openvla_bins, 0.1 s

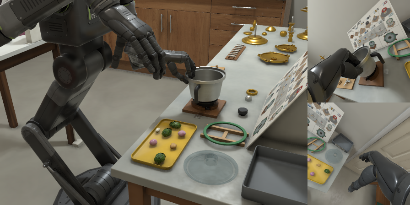R -37 -80 738, 3 89 46, 90 18 -40, 96, tips 15 -12 123, 21 106 124, 4 106 125, -13 107 122, -28 104 102. L 125 -82 1178, 50 78 37, -87 44 25, 0, tips 15 -38 124, 21 -52 126, 3 -52 124, -13 -58 121, -27 -62 109. Base. Camera 584, -3 -89 -46

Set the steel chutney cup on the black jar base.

128 128 128 128 128 128 255 128 128 128 128 128 128 128 128 128 128 128 128 128 128 128 128 129 128 128 128 128 0 128 128 128 128 128 128 128 128 128 128 128 128 128 128 128 128 128 128
